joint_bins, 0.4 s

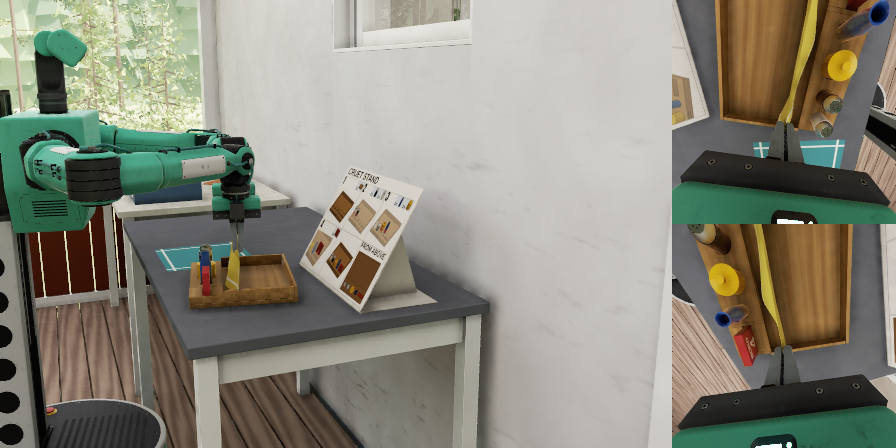R joints 95 70 -95 114 92 -89 -45, 505 -377 133, 0 0 -100, 100 -2 0, 2. L joints 86 -4 -84 83 85 -96 -6, 512 -165 131, 0 1 -100, -100 3 0, 2. Torso joints 575. Base. Camera 417 -2006 546, 19 96 -22, 98 -20 -1

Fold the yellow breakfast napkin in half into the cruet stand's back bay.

117 114 124 105 121 140 119 0 123 125 119 105 123 140 108 13 127 128 128 128
